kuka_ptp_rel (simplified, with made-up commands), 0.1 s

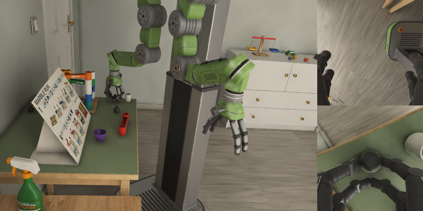R joints 85 -32 22 87 152 94 -61, 97 -410 18, 0 0 -100, -61 79 0, 27, tips 18 -20 145, 18 22 146, -18 5 139, -18 -5 139. L joints 81 -34 39 108 61 -149 70, 121 446 212, 0 0 -100, 0 -100 0, 126, tips 18 74 147, 18 -74 147, -18 -74 147, -18 74 147. Torso joints 845. Base. Camera 818 961 688, -56 -72 -41, -81 58 9

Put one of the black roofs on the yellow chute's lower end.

R: PTP_REL {A1 -0.72, A2 -1.69, A3 2.01, A4 2.51, A5 -1.63, A6 3.75, A7 -0.91}
R: GRIP(11.7)
